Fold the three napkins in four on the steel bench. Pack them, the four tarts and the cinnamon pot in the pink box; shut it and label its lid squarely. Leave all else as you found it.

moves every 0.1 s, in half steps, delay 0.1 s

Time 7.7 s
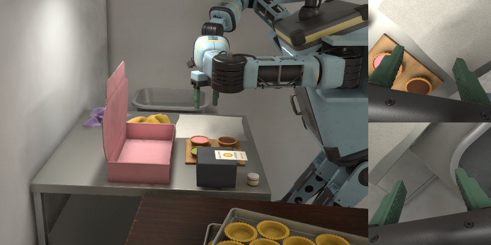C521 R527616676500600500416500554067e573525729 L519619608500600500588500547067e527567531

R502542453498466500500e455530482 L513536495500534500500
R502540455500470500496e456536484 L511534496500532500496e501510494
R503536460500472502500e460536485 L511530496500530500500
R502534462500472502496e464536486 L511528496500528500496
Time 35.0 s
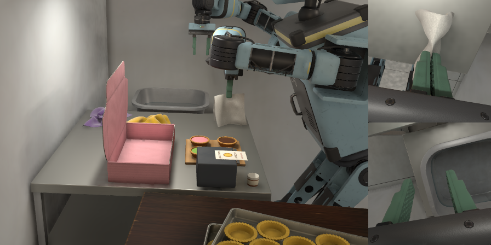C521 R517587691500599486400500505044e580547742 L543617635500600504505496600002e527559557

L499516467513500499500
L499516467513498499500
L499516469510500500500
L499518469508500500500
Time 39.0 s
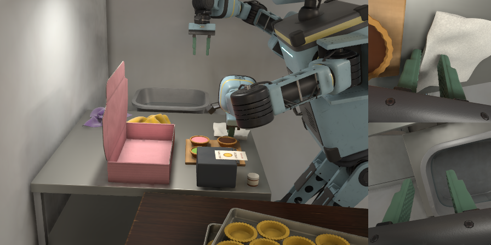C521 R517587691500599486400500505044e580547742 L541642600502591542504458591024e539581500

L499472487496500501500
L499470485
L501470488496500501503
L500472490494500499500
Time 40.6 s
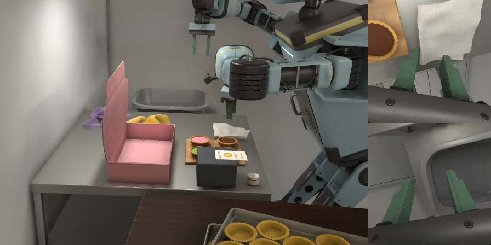C521 R517587691500599487400500505044e580547742 L540621596507596528540472587030e535564504

L494478501492534507500
L494478501492536507500
L493480503492536507500
L491480502492536507500
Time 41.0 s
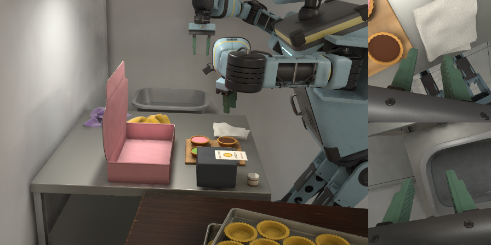C521 R517587691500599487400500505044e580547742 L539616597508598521562479575033e533560508

L494480501490536508500e492474525
L494480501490534508500
L493482503492534507500
L491484502492534507500
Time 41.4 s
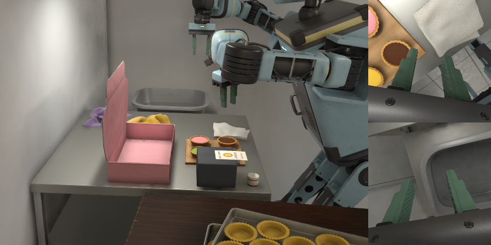C521 R517587691500599487400500505044e580547742 L537611597507599511583488555033e532555514

L492484500492532507500
L494486501493530505500
L494488501495528505503
L494488501495526505500
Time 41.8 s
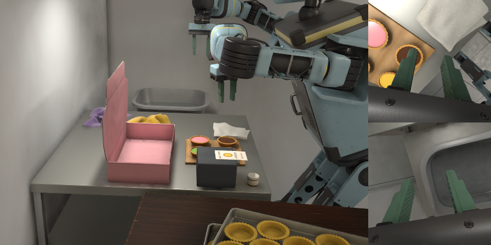C521 R517587691500599487400500505044e580547742 L536608597505600505593494536033e531553517

L494490501495522505500
L495492503495520505500
L497492503495516503500
L498494502497512503500
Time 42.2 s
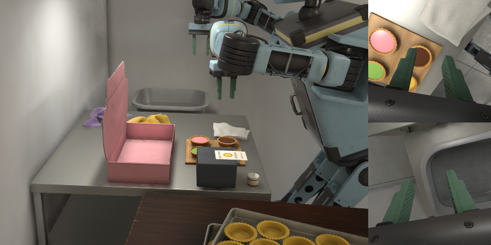C521 R517587691500599487400500505044e580547742 L534606598501600501598499518036e530551520

L498496500500508502500
hold
L498500500
hold
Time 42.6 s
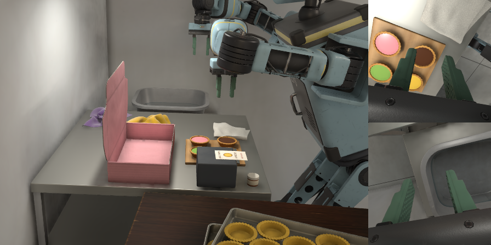C521 R517587691500599486400500505044e580547742 L534605598500600500599500513036e530551520

hold
hold
R500500502
R501498504
R503496507500502500500
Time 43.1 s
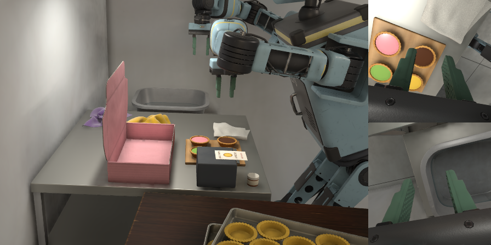C521 R517587692500599486400500505044e580547742 L534605598500600500599500513036e530551520

R504496511
R505496513500504500500
R506494518500504502500
R508492520502504502500e519494506
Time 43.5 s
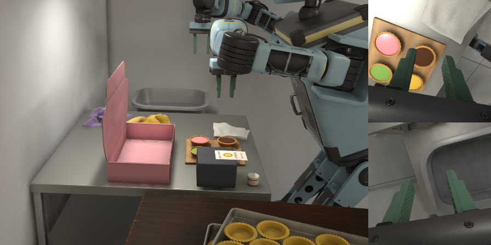C521 R518586695499599486400500507044e582547744 L534605598500600500599500513036e530551520

R509492523502506500500e521494507
R509492523500506500500e521494507 Le502490502
R511494525498506500500e523496507
R512492527498508502500e527496508
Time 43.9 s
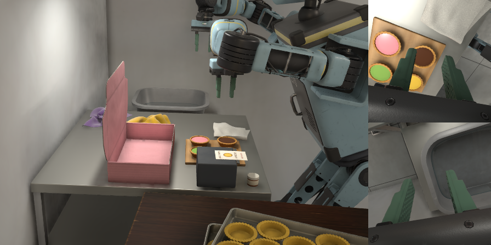C521 R520585699497599487401499511044e586546745 L534605598500600500599500513036e530550520

R516494530498508500500e530504511
R516492528498508502500e529500508
R516494528498508502500e531502509
R518494529496508501500e531506509
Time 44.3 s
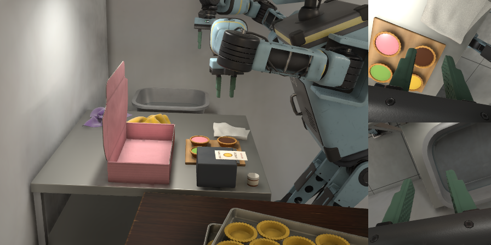C521 R523583705496599485402498517044e592546747 L534605598500600500599500513036e530550520

R518496529494508501500e529510508
R519498527494508501500e531512509
R520500523492506500500e531516509
R520502521492506500500e531520509
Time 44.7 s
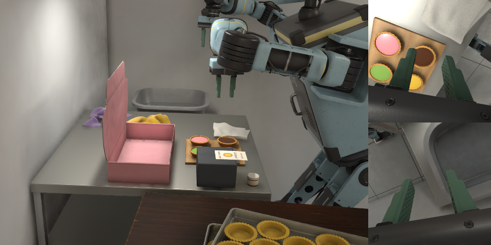C521 R527582711494598481403499523044e599548749 L534605598500600500599500513036e530550520

R518504518490506500500e527524508
R519506514487504501500e523530507
R518508510487502501500e525532506
R516510503487502501500e520532504
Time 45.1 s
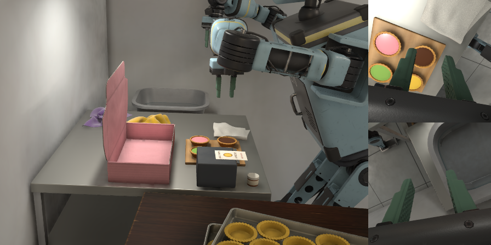C521 R532584715492596472404500527044e607555751 L534605598500600500599500513036e530550520

R513510499485500501500e514538503
R510510494484498500500
R506512489484496500500
R504512482483494502500
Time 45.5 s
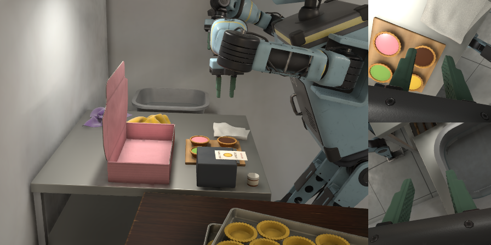C521 R534586714492592461403502525044e609563751 L534605598500600500599500513036e530550520

R501512476483494502500
R498510471485492503500
R495510468485492501500
R489514465484494497500e494482499
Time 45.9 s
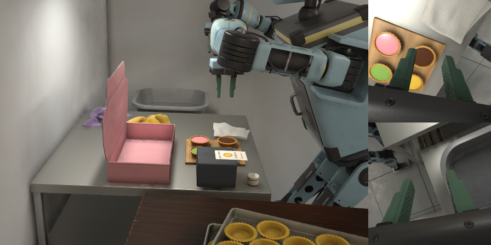C521 R534588709492587451402503521044e609566752 L534605598500600500599500513036e530550520

R482518459485500493500
R477524456488508489500e490350479
R471528453491514484500e472374479
R464536449493524476500
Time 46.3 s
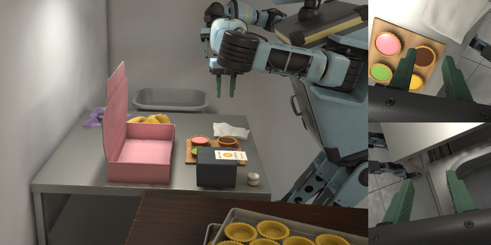C521 R529593698498582442403513522044e605548749 L534605598500600500599500513036e530550520

R463540445495524474500e434448475
R464532441499520477500
R467528437503518476500
R468520433507518477500e424470465
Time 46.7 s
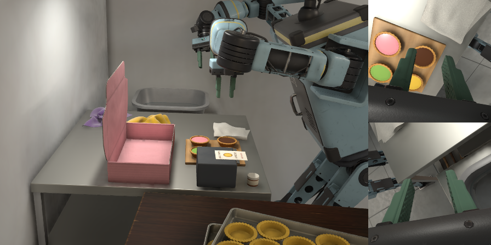C521 R523600688503581441411529535044e594539745 L534605598500600500599500513036e530550520

R470518432511516480500
R471518434512516482500
R475516435514516485500e436484457
R479512438517514487500
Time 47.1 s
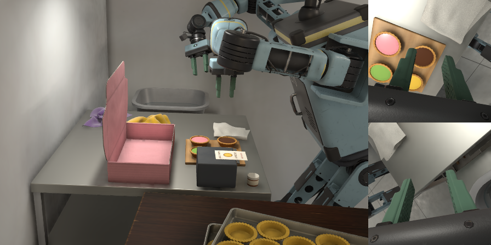C521 R516604671510585448423539550044e574531734 L534605598500600500599500513036e530550520

R479510444519514488500
R481506447521514490500e451486454
R484508451520514492500
R485508458519514496500
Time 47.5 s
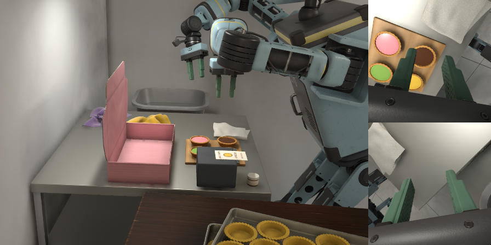C521 R512606661512590459430537561044e565528725 L534605598500600500599500513036e530550520

R486504462521514498500
R487504466523516499500e472492461
R488504473522514501500
R488504479520514502500
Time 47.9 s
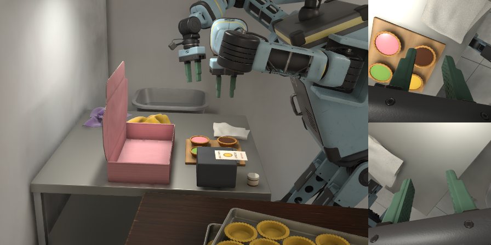C521 R509607653511596473439528574044e558523715 L534605598500600500599500513036e530550520

R488500481520514504500
R489502485518512504500
R488502489516512503500
R490500492515512505500
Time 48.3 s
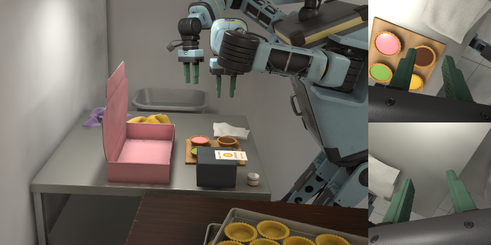C521 R506608649506599486445515582044e553525709 L534605598500600500599500513036e530550520

R491500494513510505500
R493498496511508505500
R492498498511508505500
R494500499509506504500
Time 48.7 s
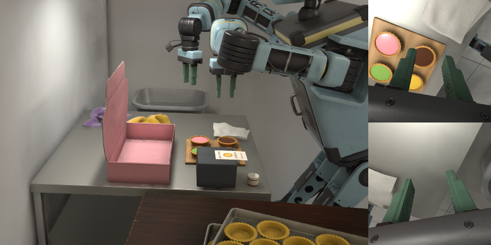C521 R504608648502600497452504588044e549531709 L534605598500600500599500513036e530550520

R494500499505504503500
R497500497503502503500
R498500500
R500500500502502500500
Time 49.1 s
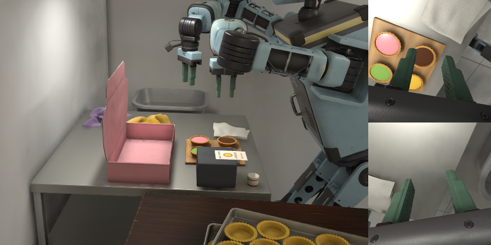C521 R504608648500600500454500589044e548534709 L534605598500600500599500513036e530550520

hold
R500500500500500500500
hold
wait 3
Re496522509
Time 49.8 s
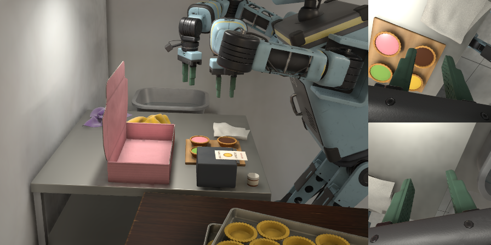C521 R504607648500600500454500589044e547534709 L534605598500600500599500513036e530550520

hold
B502500500
B504499500
B506498500
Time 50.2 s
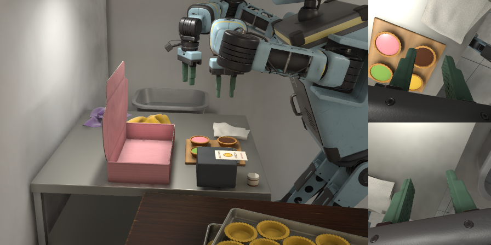C521 R503607648500600500454500589044e546537710 L533605598500600500599500513036e529550520

B508497500
B509497500
B509497500
B509497500
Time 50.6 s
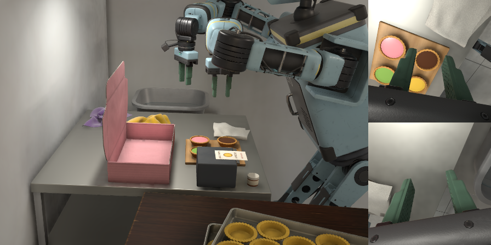C521 R500608649500600500454500589044e543537711 L530605599500600500599500513036e527550521

B509497500
B509497500
B508497500
B507498500
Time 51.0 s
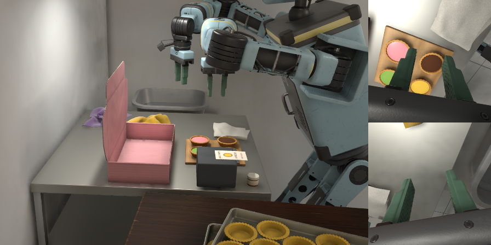C521 R495608651500600500454500589044e539537713 L525605601500600500599500513036e522550523

B506498500
B505499500
hold
hold
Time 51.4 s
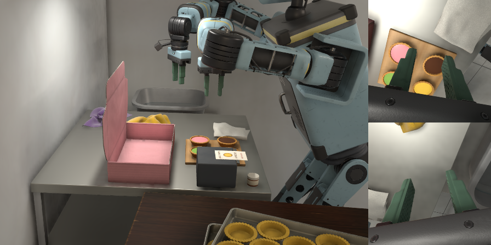C521 R493608651500600500454500589044e537537714 L523605601500600500599500513036e520550524

hold
hold
hold
hold
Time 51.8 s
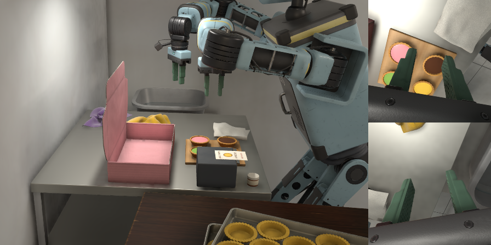C521 R494607651500600500454500589044e537537713 L524605601500600500599500513036e520550524

hold
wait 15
R500500502
R497498505500502502500
R496494509499506504500
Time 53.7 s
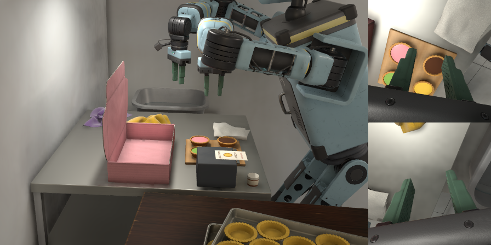C521 R493607651500600500454500589044e537537714 L524605601500600500599500513036e520550524

R495490513497508505500
R494488519496508507500e517486516
R491486523496510507500e522480519
R491482525494514509500e525484524
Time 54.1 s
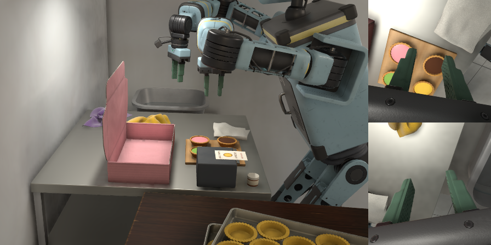C521 R492606654496600499459500591044e539536716 L524605601500600500599500513036e520550524

R489482530492516510500e531482527
R490478535491518512500e536480531
R490474535491520514500e540482533
R492474537489522514500e543486536
